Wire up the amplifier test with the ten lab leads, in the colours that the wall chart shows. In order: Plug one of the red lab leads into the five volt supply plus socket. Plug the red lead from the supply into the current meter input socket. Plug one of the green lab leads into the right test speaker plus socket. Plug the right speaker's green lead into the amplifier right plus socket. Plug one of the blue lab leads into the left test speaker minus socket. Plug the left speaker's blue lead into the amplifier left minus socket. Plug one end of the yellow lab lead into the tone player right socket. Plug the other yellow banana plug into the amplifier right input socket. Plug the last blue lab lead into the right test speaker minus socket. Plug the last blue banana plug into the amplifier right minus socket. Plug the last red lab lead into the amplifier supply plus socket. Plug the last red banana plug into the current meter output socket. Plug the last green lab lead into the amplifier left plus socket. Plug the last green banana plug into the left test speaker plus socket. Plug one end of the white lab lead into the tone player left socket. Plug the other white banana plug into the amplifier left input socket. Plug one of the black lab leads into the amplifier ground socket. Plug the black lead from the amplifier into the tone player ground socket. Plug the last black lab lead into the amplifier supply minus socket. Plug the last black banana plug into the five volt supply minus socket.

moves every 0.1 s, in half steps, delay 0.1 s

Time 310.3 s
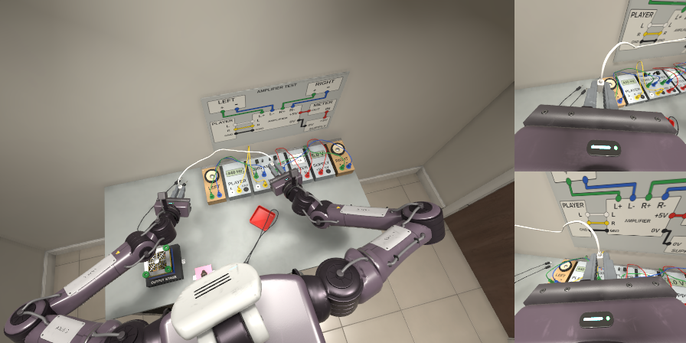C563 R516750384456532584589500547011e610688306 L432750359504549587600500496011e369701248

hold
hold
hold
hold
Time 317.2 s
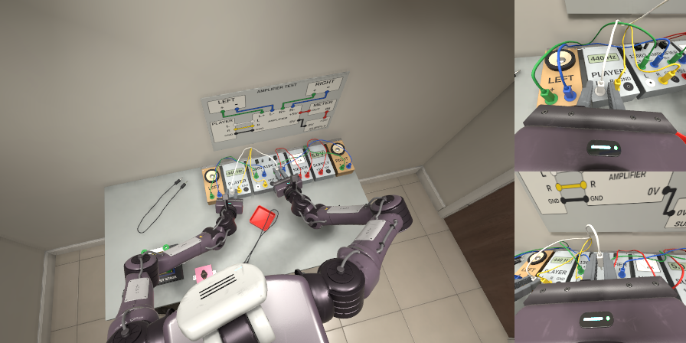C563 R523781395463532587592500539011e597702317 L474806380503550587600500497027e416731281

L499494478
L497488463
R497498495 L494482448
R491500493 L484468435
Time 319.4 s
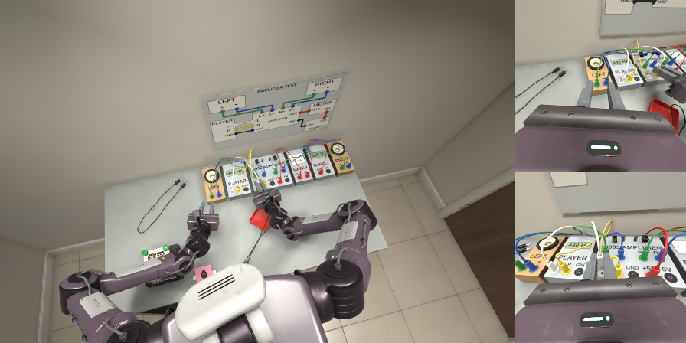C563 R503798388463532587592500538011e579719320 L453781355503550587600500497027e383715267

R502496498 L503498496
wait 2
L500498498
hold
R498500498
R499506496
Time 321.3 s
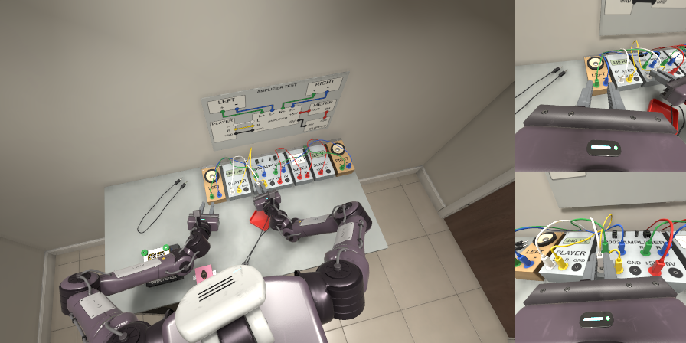C563 R503802388463531588592500538011e576722319 L453781355503550587600500497027e383716267

R500526498
R500530498498500498500
R498528498
R500524498
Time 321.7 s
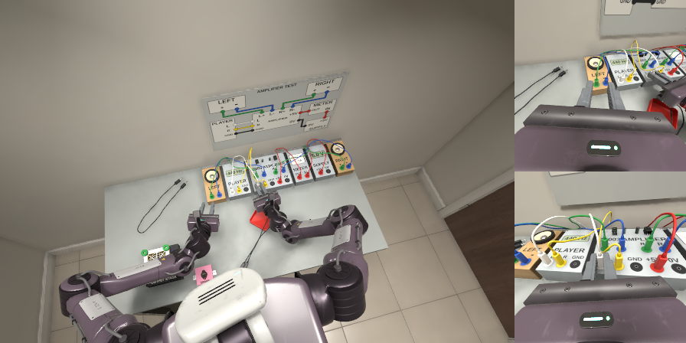C563 R503805388464529588593500538011e573725318 L453780355503550587600500497027e384716267

hold
hold
R500514498
R500504498
R498500498
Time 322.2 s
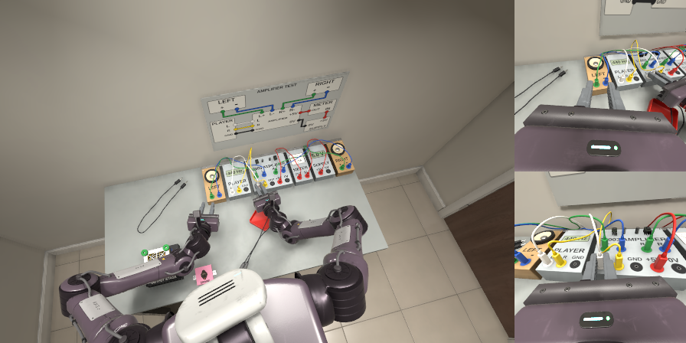C563 R503805388464529588593500538011e573725318 L453781355503550587600500497027e384716267

R498496498
R498494498
hold
hold
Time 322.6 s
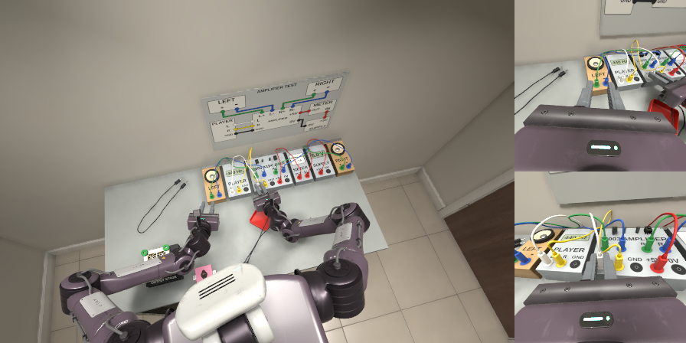C563 R503805388464532588592500538011e575723319 L453781356503550587600500497027e383716267

R498494498500500500516
hold
hold
hold
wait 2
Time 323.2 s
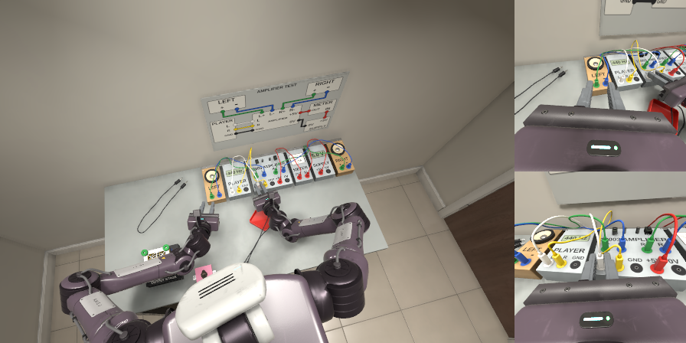C563 R502804388464532588592500538022e575723319 L453781356503550587600500497027e383715267

R503502494 L501500496
R505500491 L501502492498502500500
R507496481 L501506478491506503500
R511490469 L501508464485510504500
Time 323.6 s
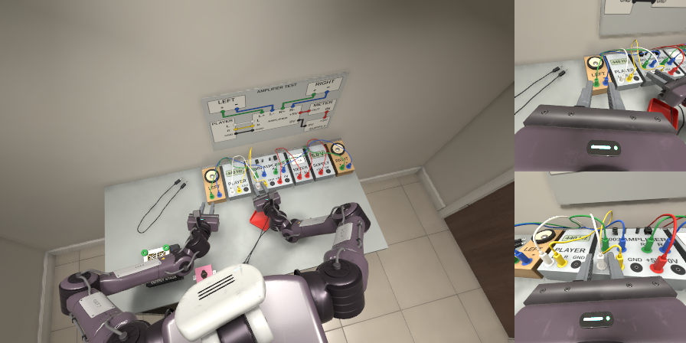C563 R503804387464532587592500538027e575723319 L453781355503550586600500496027e383715266

R512484447498500500500 L502510446483520506500
R512480421494498501500e529486496 L503510424487534506500
R508480404481498505500e541474496 L505506412491544505500
R499482397464498509500e554460494 L505498412495548503500
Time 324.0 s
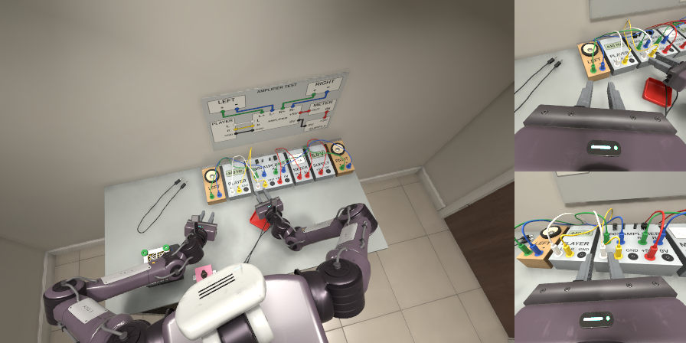C563 R505802376463534586592501539027e581721318 L453783343514560579598503480027e377710259

R492488394452498509500 L505494416495546503500
R485490397446500508500 L501490423491538503500
R480492402446502508500 L499486429481528505500
R478494406446504508500 L496484435472520510500
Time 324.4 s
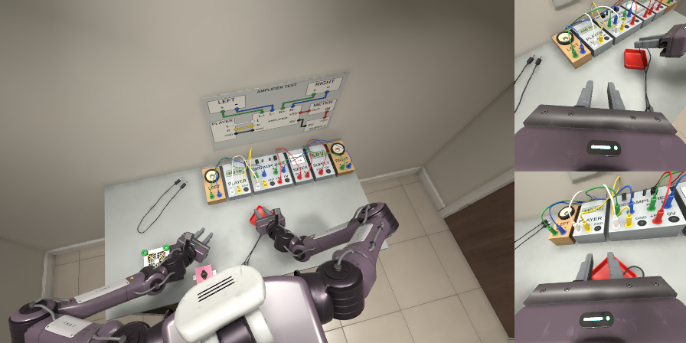C563 R504799356460555574591517537027e593712315 L454783327535563569587504452027e369700247

R479498412449506504500 L495482441468512511500
R480500420451508501500 L492480446464508513500
R481502426454508499500 L491478450462504512500
R482504433456510499500e486502514 L491476454461502514500e501472547
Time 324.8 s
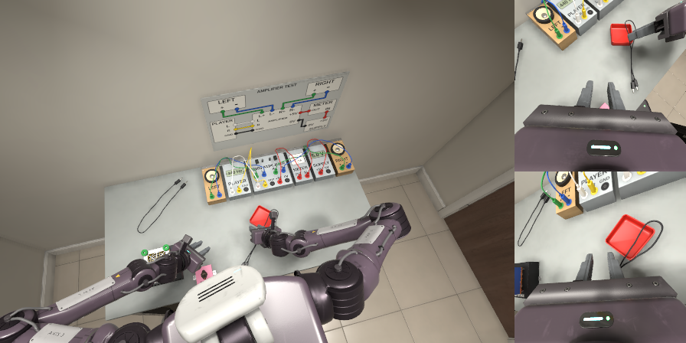C563 R498798334459579546591535520027e597707314 L453778311538580546579497439027e366691243

R484508435456512497500e473510520 L488474456461504514500e505472559
R484510435454512495500 L488470456460504512500
R484512435451514491500 L488466456460506510500
R485512437447516486500 L488462456462508510500
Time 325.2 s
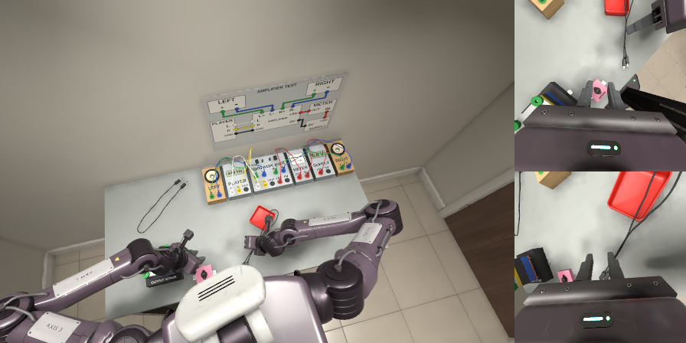C563 R494799319463591520593538501027e593709317 L450773301531593519578487439027e367685252

R488514444448518484500 L490462460467510507500
R489518450448518484500 L493464467471512502500
R492516458452516483500 L496470475480510501500
R497514469458512482500 L498480486490506500500
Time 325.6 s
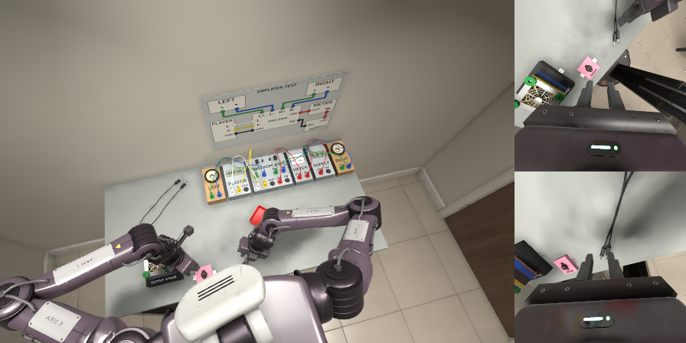C563 R491802308472596492594526479027e582715321 L447766293527596496575476438027e369680259

R499510478466510485500 L501488490494504499500
R500508484475508488500
R501506490483506491500
R503504494489502494500
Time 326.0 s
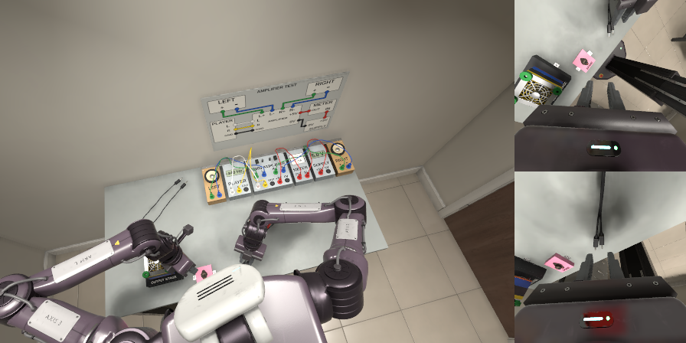C563 R490805302482591464593505464027e573718324 L447762290526596486572471437027e369679260

R501502496494502497500
hold
R502500498500500500500
hold
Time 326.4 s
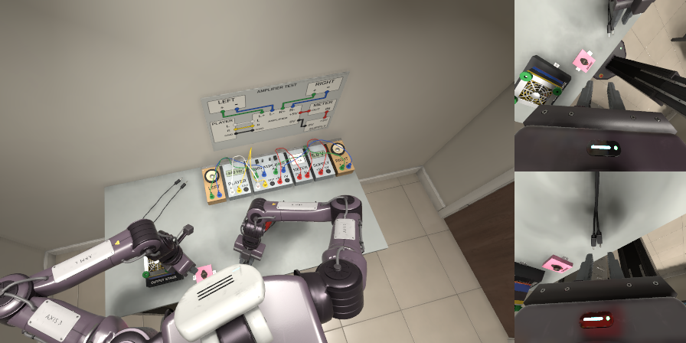C563 R490806301484590459593500462027e571719324 L447762290526596486572471437027e369679260

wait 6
R509516493
R517534484
R519540481
R517538484e501506492
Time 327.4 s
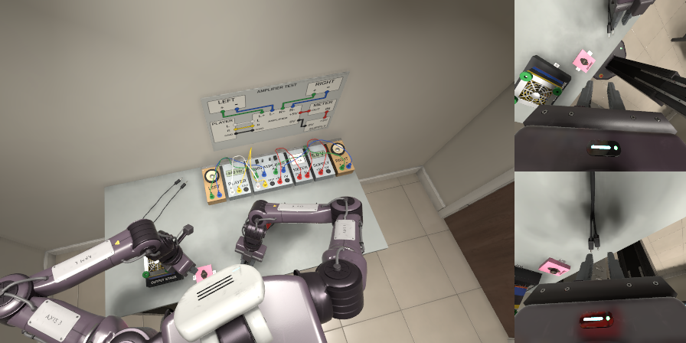C563 R491809300484590459593500463027e572720323 L447762290526596486572471437027e369679260

R510528489
R503516494
R500510498
R500508498
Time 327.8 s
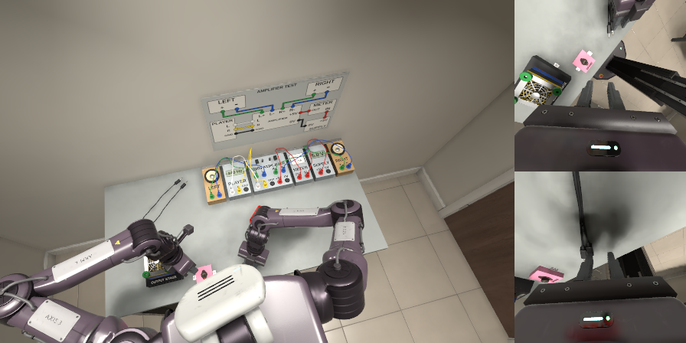C563 R494816297484590459593500462027e572722321 L447762290526596486572471437027e369679260

hold
R502504498
R507504497
R511504494
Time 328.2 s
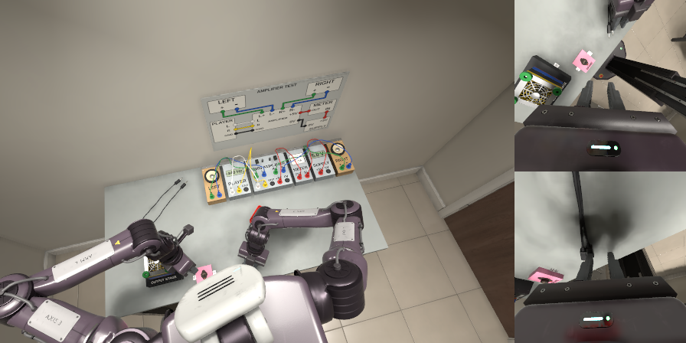C563 R494817297483590459593500463027e572722321 L447762290526596487572471437027e369679260

R517504492
R522504489
R524504489
R524504489 L502498498
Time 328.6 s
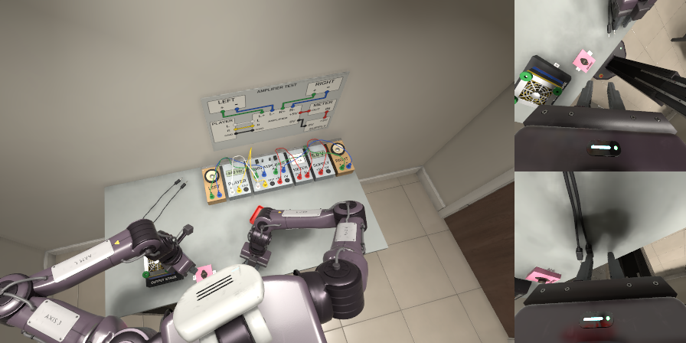C563 R496817296483590459593501462027e574722320 L447762290526595486572471437027e369679260

R522504489
R518504491
R513498494
R509490497
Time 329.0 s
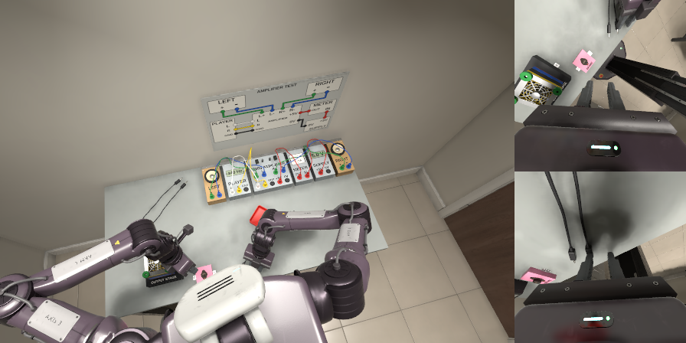C563 R499817295483590459593501462027e577721319 L447762290526596486572471437027e369679260

R502474498
R500462498
R500458498
R502462498
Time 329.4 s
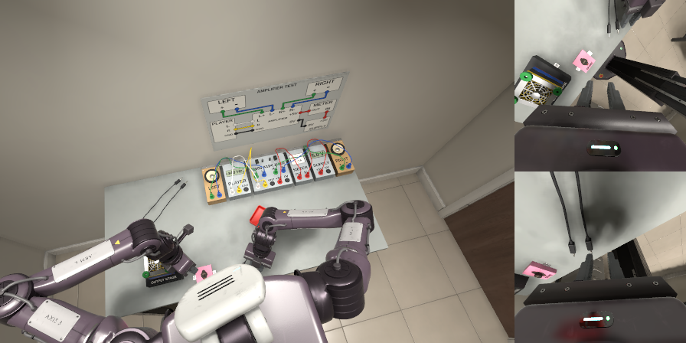C563 R500811295484590459593500462027e579719320 L447762290526596486572471437027e369679260

R500472498
R500484498
hold
hold
